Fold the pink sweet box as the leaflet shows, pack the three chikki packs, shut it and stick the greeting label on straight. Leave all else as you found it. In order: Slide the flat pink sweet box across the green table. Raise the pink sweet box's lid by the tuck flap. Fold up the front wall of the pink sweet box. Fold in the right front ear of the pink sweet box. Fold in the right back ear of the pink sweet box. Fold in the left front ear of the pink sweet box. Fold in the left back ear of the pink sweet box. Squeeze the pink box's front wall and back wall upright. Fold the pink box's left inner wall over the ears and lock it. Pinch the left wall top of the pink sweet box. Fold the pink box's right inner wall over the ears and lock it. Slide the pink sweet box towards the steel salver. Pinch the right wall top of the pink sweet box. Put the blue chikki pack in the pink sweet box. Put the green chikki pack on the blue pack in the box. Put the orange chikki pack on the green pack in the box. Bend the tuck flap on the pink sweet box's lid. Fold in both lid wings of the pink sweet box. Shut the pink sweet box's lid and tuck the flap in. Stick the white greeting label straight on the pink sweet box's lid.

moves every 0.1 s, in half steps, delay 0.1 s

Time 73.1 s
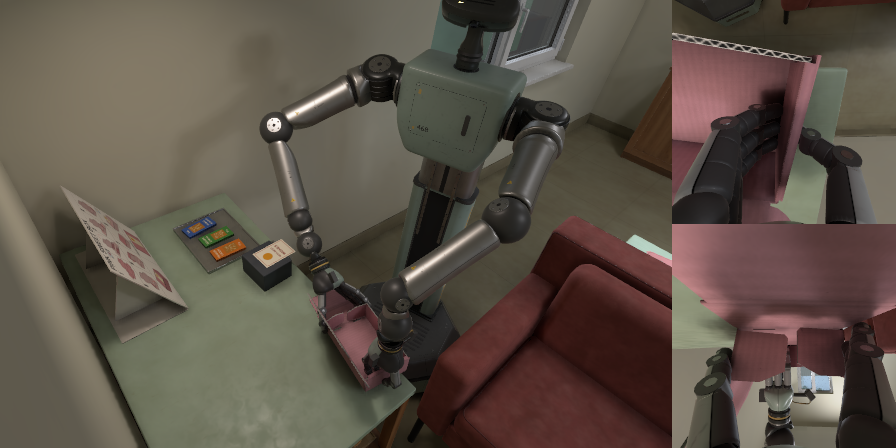C541 R521751438547558433580503560126t500429647i523582644m500575647r477580643e466656536 L547754392501600500557499418005t500513641i523492644m500490644r477488644e602640424

R507490488501506498500t500504501m500498500 Lt500482492m500509497r500508498
R507492488t500503501m500497501r500493503 Lt500481491
Ri500501500m500495502e504498486 Lr500508497
Rm500493503r500492504
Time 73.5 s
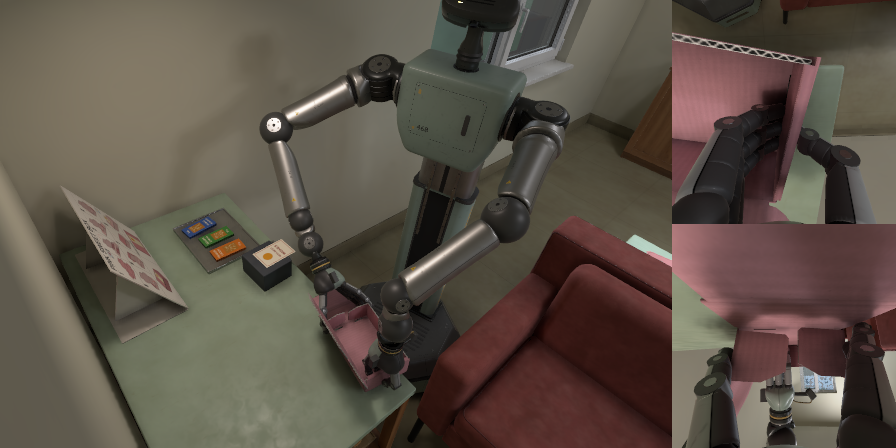C541 R522750437547558433581502558126t500431648i523583644m500576646r477580643e466656536 L547753391501600500556500417004t500513642i523493644m500491644r477489644e601640424

Rm500492503
Lr500508496
Li500506498
hold
